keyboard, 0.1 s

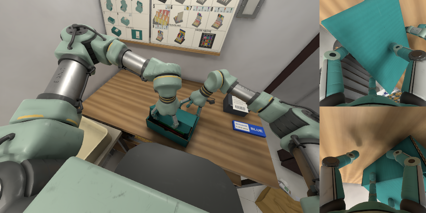R 156 489 399, -42 91 1, -43 -19 -88, 72, tips 0 -44 146, 38 22 146, -38 22 146. L 38 413 292, 7 99 13, 50 -15 85, 81, tips 0 51 146, 39 -25 146, -40 -25 147. Base. Head 18 49. Camera 532, 0 75 66, 100 0 0

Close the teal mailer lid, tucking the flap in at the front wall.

R> d3 r2 L> a2 f4 s4 k4 j2 x14 thumb 0 2 1 index 2 -2 0 middle -2 -2 0
